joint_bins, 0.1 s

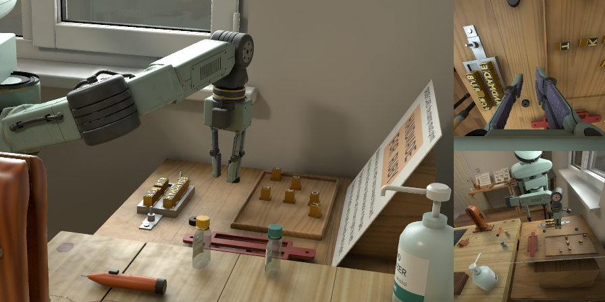R joints 54 108 -76 112 -67 96 -6, 651 46 77, -1 0 -100, 93 -37 -1, 24. Torso joints 575. Base. Camera 635 -1395 585, 1 95 -31, 100 0 4

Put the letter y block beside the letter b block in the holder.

121 128 122 109 125 130 121 50 128 128 128 128
